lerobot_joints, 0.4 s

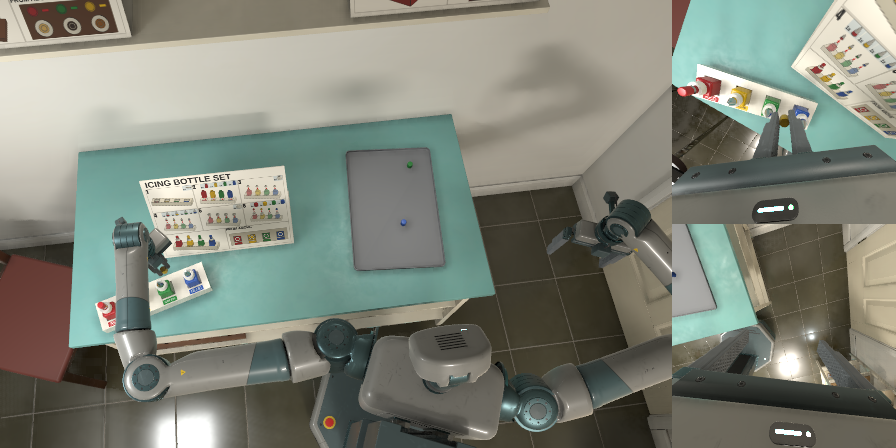R joints 115 58 -86 115 -66 107 -119, 480 -319 320, 0 0 -100, 0 -100 0, 128. L joints 78 121 -75 97 -83 94 -138, 178 785 174, 0 -1 -100, 91 -41 0, 18. Torso joints 641. Base. Camera -121 212 1659, 36 8 -93, 27 -96 2
{"right_j1.pos": 115.2, "right_j2.pos": 57.8, "right_j3.pos": -85.5, "right_j4.pos": 115.0, "right_j5.pos": -66.0, "right_j6.pos": 107.1, "right_j7.pos": -118.6, "right_grip.pos": 100, "left_j1.pos": 78.1, "left_j2.pos": 121.3, "left_j3.pos": -74.8, "left_j4.pos": 96.8, "left_j5.pos": -83.0, "left_j6.pos": 94.2, "left_j7.pos": -137.6, "left_grip.pos": 14, "t1.pos": 640.8, "forward.pos": 0.0, "left.pos": 0.0, "turn_left.pos": 0.0}

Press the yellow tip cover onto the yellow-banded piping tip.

{"right_j1.pos": 115.1, "right_j2.pos": 57.8, "right_j3.pos": -85.6, "right_j4.pos": 115.1, "right_j5.pos": -66.1, "right_j6.pos": 107.0, "right_j7.pos": -118.6, "right_grip.pos": 100, "left_j1.pos": 78.4, "left_j2.pos": 122.6, "left_j3.pos": -76.2, "left_j4.pos": 80.8, "left_j5.pos": -84.9, "left_j6.pos": 94.8, "left_j7.pos": -150.6, "left_grip.pos": 0, "t1.pos": 642.2, "forward.pos": -0.2, "left.pos": 0.1, "turn_left.pos": 0.0}
